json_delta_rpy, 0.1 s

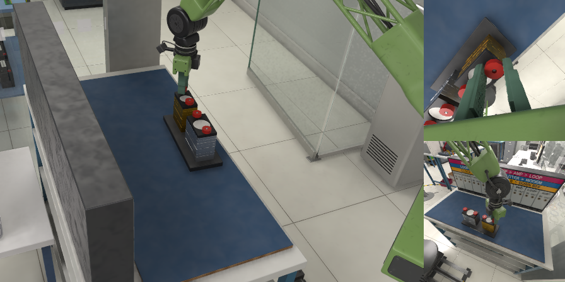R 926 -90 135, 0 0 -100, 39 -92 0, 26. Base. Camera 181 993 973, 39 -68 -62, -83 -56 9

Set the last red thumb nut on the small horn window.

{"arm": {"position": {"x": -0.3, "y": 0.4, "z": 0.0}, "rotation": {"roll": 0.1, "pitch": -0.2, "yaw": -8.7}, "grip": 0.00}}
